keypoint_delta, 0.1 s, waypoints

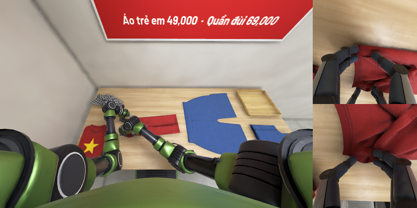R -222 848 246, 0 100 0, 99 0 14, 36, tips 0 -27 146, 12 26 147, -12 26 147. L -258 852 379, 0 100 0, 99 0 14, 28, tips 0 23 146, 12 -22 147, -12 -22 147. Base. Head 0 57. Camera 1678, 0 84 54, 100 0 0

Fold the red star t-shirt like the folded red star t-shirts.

R500501500504499501495499499t500502499i500498499m500498499 L500500500495501500504501500t500498499i500502499m500501500 B500500500 E499500
